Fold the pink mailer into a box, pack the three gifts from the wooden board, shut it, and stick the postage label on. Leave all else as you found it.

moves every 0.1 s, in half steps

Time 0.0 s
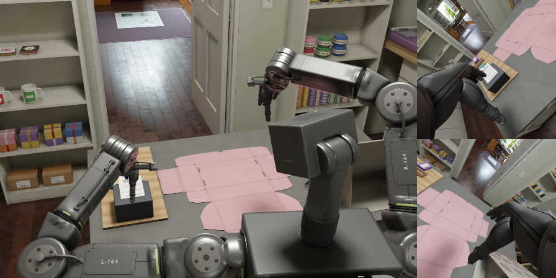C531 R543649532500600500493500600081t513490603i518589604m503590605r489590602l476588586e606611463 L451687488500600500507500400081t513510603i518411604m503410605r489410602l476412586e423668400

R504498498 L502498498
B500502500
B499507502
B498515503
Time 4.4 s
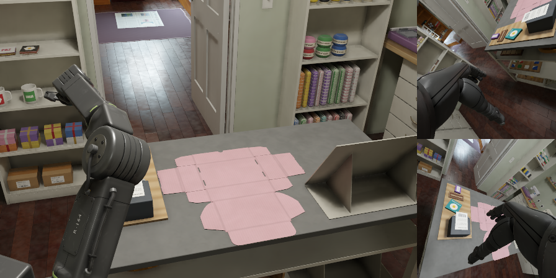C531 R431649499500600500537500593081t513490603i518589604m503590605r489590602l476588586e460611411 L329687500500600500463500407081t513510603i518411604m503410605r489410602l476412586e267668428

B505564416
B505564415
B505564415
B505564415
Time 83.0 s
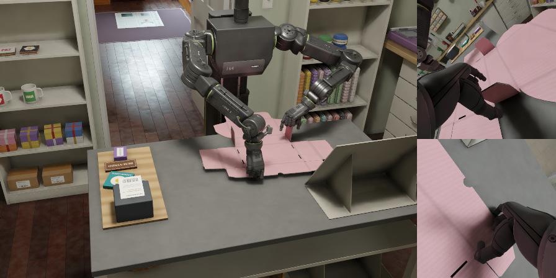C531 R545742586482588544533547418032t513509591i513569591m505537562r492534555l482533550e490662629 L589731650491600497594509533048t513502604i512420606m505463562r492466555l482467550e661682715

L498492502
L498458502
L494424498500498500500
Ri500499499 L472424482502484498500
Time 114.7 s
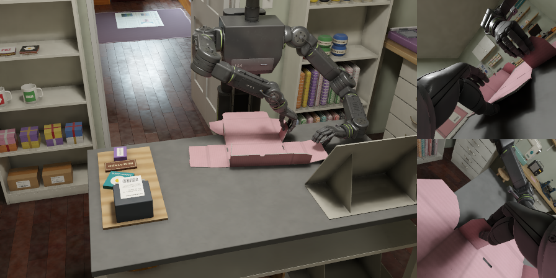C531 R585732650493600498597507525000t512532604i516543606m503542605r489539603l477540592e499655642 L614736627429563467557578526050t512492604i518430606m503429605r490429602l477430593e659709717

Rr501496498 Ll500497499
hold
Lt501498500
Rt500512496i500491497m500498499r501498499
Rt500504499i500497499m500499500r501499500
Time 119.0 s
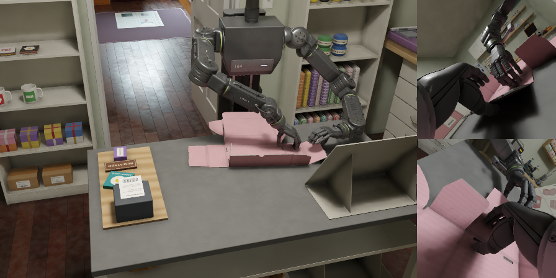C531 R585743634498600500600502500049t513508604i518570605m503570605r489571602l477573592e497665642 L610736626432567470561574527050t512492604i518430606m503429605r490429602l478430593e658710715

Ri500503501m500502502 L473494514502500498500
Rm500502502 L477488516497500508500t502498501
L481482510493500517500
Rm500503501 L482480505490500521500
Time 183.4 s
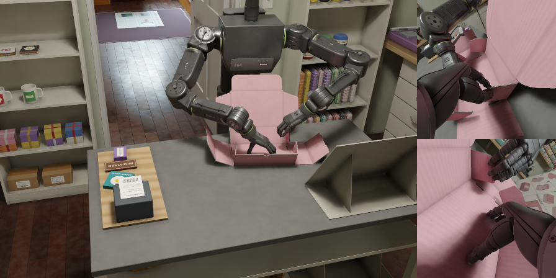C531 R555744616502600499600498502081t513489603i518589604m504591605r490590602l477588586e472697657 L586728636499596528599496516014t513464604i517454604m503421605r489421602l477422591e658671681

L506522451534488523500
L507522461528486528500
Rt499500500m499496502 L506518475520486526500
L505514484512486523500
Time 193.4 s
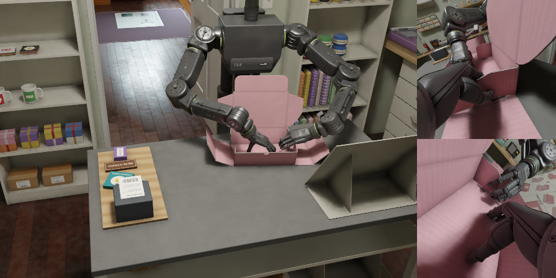C531 R555744616502600499600498502081t513489603i518589604m503589605r490590602l477588586e472697657 L586738629474588539596520518016t514466604i519453604m503421605r489421602l476417589e649686677

Rm501496501 L499522510512502499500t501497499
L499520510t501494498
L499518510
L499518512510502499500
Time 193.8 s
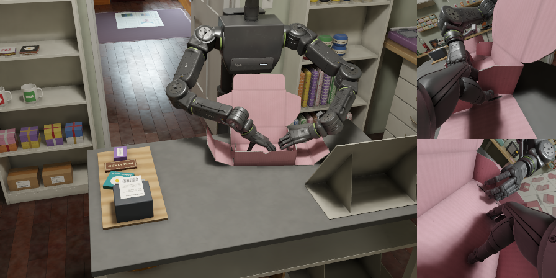C531 R555744616502600499600498502081t513489603i518589604m504589605r490590602l477588586e472697657 L586739631474588539596520518014t515463603i519451604m503421605r489421602l476417589e650686679

Rm500497502 L499518512t500495498
R500512500m499497502 Lt500494498
Lt500493497
Lt501493497i500504499
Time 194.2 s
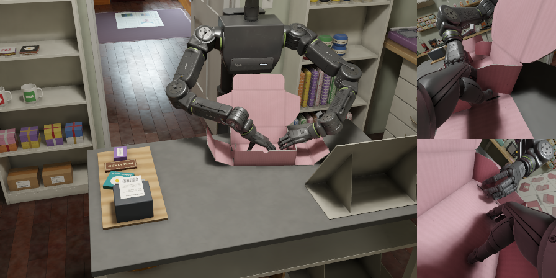C531 R555744616502600499600498502081t513489603i518589604m504590605r490590602l477588586e472697657 L586740632475588539596520518013t514461602i519450604m503421605r489421602l476417589e651686679

Lt501493497
hold
Rm498497502
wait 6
Rm498498501
hold
hold
hold
hold
Rm498498501
hold
hold
hold
hold
Rm497498502
hold
hold
L500514502
L500516502504502500500
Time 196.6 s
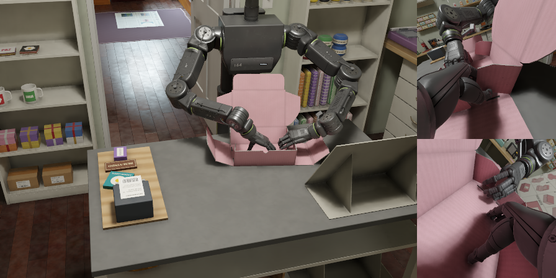C531 R555743616502600499600498503081t513489603i518589604m503589605r490590602l477588586e472697657 L586740632475588540596519518012t513461601i519450604m503421605r489421602l476417589e651686679

L502520500500502498500
L502522500498502498500e498500500
Rm498499501 L504522500496502498500
L502524502496502498500
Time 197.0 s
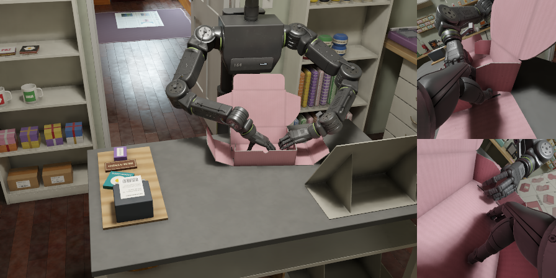C531 R555743616502600499600498503081t513489603i518589604m503590605r490590602l477588586e472697657 L587740631476590536597520516012t515460601i519450605m503421605r489421602l476417588e651685679

L502524502494500498500
L500526502494500500500
L500526502494502500500
hold
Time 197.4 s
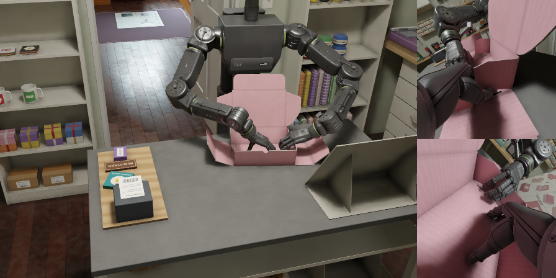C531 R555744616502600499600498503081t513489603i518589604m503590605r490590602l477588586e472697657 L587741631476592530597520515012t517460601i519450605m503421605r489421602l476417588e653685681

hold
hold
L500510498506500500500
hold
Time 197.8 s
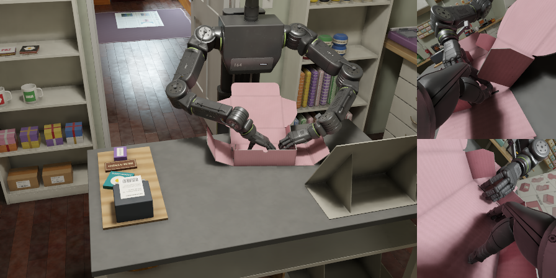C531 R555744616502600499600498503081t513489603i518589604m502590605r490590602l477588586e472697657 L587743631476593528597521514009t514458600i519451604m503421605r489421602l476417589e653686681

Rm500498501 L500510500
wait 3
Rm500498501
hold
hold
Rm501498501
hold
Rm501498502
hold
Rt499501500
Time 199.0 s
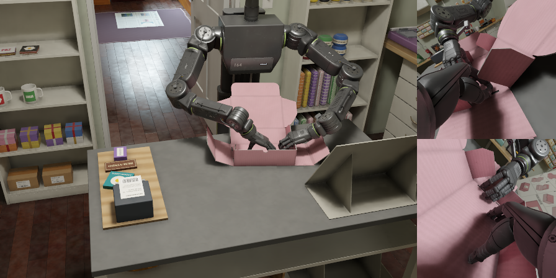C531 R555744616502600499600498502081t513490603i518589604m503590605r490590602l477588586e472697657 L587743631476593527597521515009t514458600i519451604m503421605r489421602l476417589e653686681

hold
Rt499500500
hold
hold
hold
hold
Rm501497501
hold
hold
Rt501500500
hold
hold
hold
Rm500497502
hold
hold
hold
hold
hold
hold
Rm501497502
hold
hold
hold
hold
hold
hold
Rm501497501
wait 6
Rm500496501
hold
hold
hold
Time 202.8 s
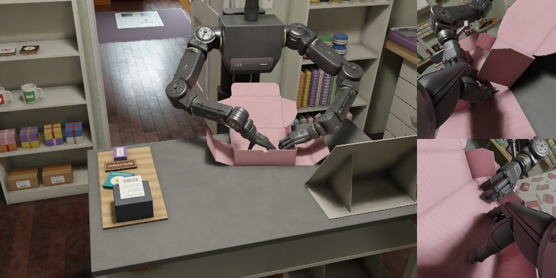C531 R555744616502600499600498502081t513490603i518589604m503590605r490590602l477588586e472697657 L587743631476593527597521514009t514458600i519451604m503421605r489421602l476417589e653686681

hold
hold
Rt499500500
hold
Rm501496502
Rt500501500
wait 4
Rt500500501
hold
hold
Rm501496502
Lt498510504i498494501
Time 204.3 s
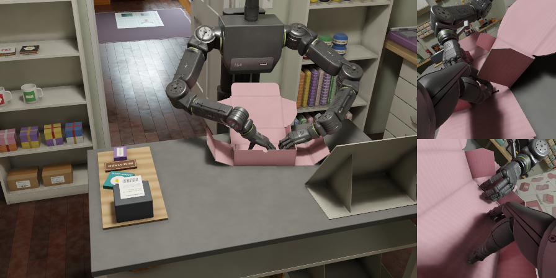C531 R555744616502600499600498502081t513490603i518589604m503590605r490590602l477588586e472697657 L587743631476593527597521514009t514458600i519451604m503421605r489421602l476417589e653686681

Rt500499500 Lt497522504i498490501
Lt497525504i498489501
Rm501496502 Lt497523502i499489501
Lt497529501i500488500
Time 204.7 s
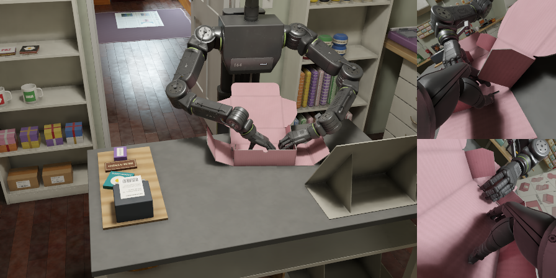C531 R555744616502600499600498502081t513489603i518589604m503590605r490590602l477588586e472697657 L586743631476593528597521515028t512471603i517440606m503421605r489421602l476417589e653686681

Lt497533500i501488500
Lt497532500i501491499
Lt497530500i500495500
Lt497529499
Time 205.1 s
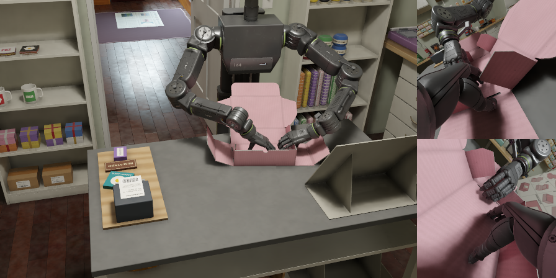C531 R555744616502600499600498502081t513489603i518589604m504591605r490590602l477588586e472697657 L586742631476593529597520515044t513482604i518428605m503421605r489421602l476417588e653686681

Lt497530498
Rm500494502
hold
Rm500493502
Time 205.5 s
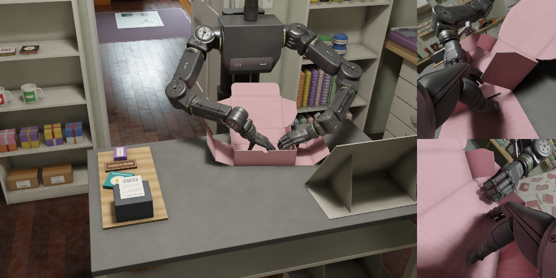C531 R555744616502600499600498502081t513489603i518589604m503591605r490590602l477588586e472697657 L586742631477593529597520515050t514487605i517427606m503421605r489421602l476417588e652686680

hold
Rt500502501i500497501m500493501r500497500l500498501
Rt500508501i500492501m500490500r500491500l500494503 L506516505506500502500
Rt500512501i500488501m500487500r500488500l500492504 L508514505510500501500
Rt500513501i500488500r500488500 L508512505514502503500
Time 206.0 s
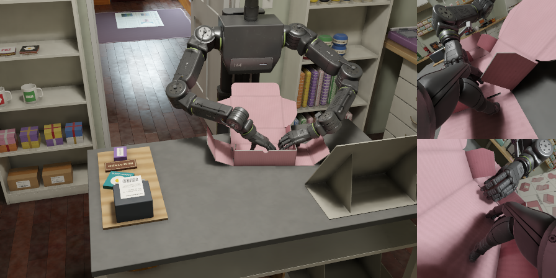C531 R555744616502600499600498502078t512495603i518582605m503589604r490580602l477581589e473697657 L587742631477592531597519515056t514492605i517427606m503421605r489421602l476417588e652686680

Ri500488500m500486501r500488500l500494503 L506510505516502503500
Ri500486500m500486501r500488500l500491502 L504508506516502503500
Ri500487501m500486501r500495500l500490502 L502506506516500501500
Rt501508499i500494500m500487500r500496500 L500504504516500503500t498504499
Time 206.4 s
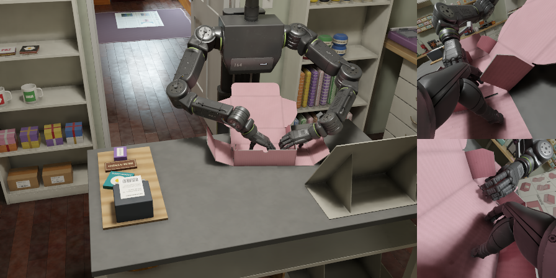C531 R556743616501600500600499502063t512500604i517572605m503578605r490568602l477571592e473697657 L587741632476590537597519516072t511509603i517427606m503421605r489421602l476417588e651686679

R498510500t501512500i500494500m500487500l500496500 L500502502516500503500t500496501
R498492498t500512500m500493500 Lt500501500
R500468496500502502500t500507500m500495500 L498504500t500502500
R496428502498502500500t500505500i500495500m501497500
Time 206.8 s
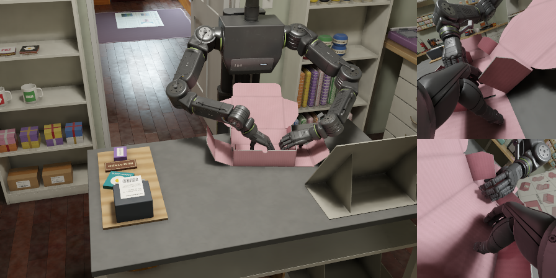C531 R555741615500600500600500502046t512510604i517567605m503568605r490567602l477568592e473696656 L587741631475588541597520517073t511510603i517427606m503421605r489421602l476417589e651686679

R487396513496500498500t501505500m501499500
R464392531494498498500t501517498i500492499m500496500
R441404543494498498500t500501500i500499500m500500501
R416432555494498498500t500498500i500501500m500499500
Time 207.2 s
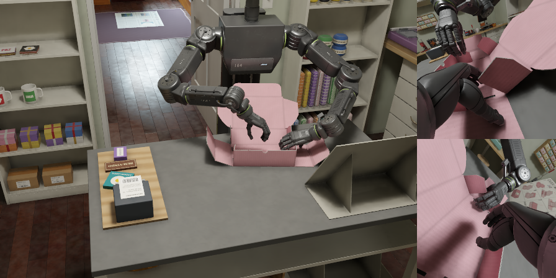C531 R549723620501600496600499502034t513518604i517563605m503565605r490567602l477568592e464690657 L587741632475587541597520517073t511510603i517427606m503421605r489421602l476417589e651686679

R403458562494498497500e396470555
R393486569496496498500
R397508567496496498500
R422548553496496498500
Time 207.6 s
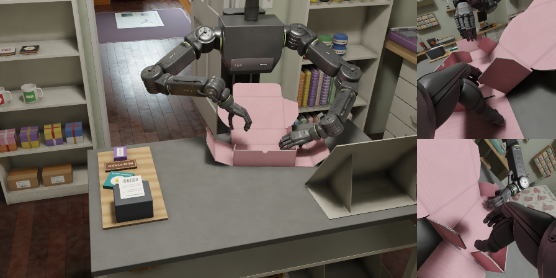C531 R531721631503600491600497504039t513513604i517565605m504565605r490567602l477568592e446685668 L587741632475587542597520517073t511510603i517427606m503421605r489421602l476417589e651686679

R452580532496498498500
R479572516
hold
hold
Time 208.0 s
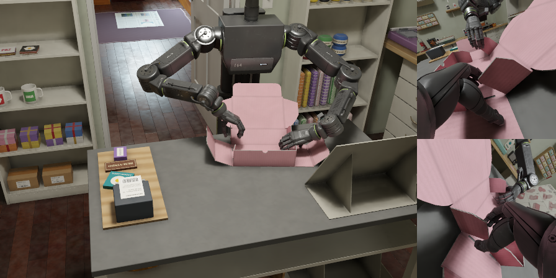C531 R527731634504599490600497505039t513513604i517565605m504565605r490567602l477568592e441687675 L587741632475587542597520517073t511510603i517427606m503421605r489421602l476417589e651686679

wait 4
R502500500
hold
hold
hold
R500502502498502498500
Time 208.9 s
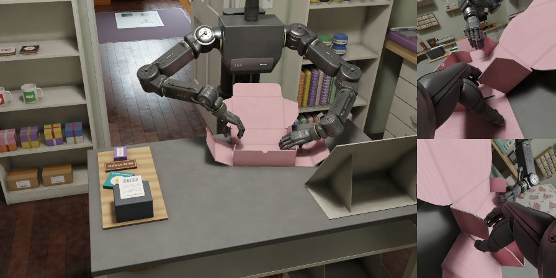C531 R527731634504599490600497505039t513513604i517565605m504565605r490567602l477568592e441687675 L587741632475587541597520517073t511510603i517427606m503421605r489421602l476417589e651686679

R500502502498506498500
hold
hold
hold
Rt500505500i500494500m500507500r500507500l501500501
